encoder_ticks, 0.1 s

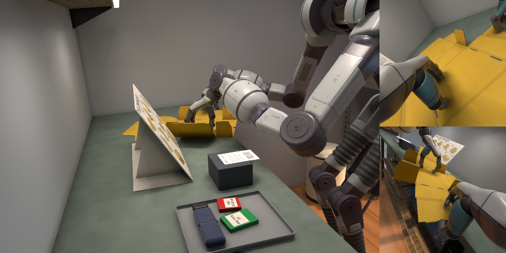R joints 28 26 26 99 72 -90 -54, 587 -453 2, 8 25 -97, 70 68 23, 27, tips 23 25 134, 25 91 135, 9 55 93. L joints 66 17 -60 105 21 -78 38, 662 -136 23, 0 -1 -100, -89 46 0, 61, tips 21 -17 153, 30 -99 155, 6 -99 155. Torso joints 441. Base. Camera 751 1185 489, -2 -95 -32, -100 5 -8
2370,2349,2348,3169,2865,1025,1432,27,23,25,134,25,91,135,9,55,93,2801,2241,1364,3242,2289,1156,2483,61,21,-17,153,30,-99,155,6,-99,155,441,0,0,2048

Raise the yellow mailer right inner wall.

2373,2346,2342,3170,2863,1028,1436,26,24,26,133,24,91,135,9,55,93,2794,2241,1359,3235,2279,1169,2485,61,26,-19,154,30,-99,155,6,-102,155,441,0,0,2048
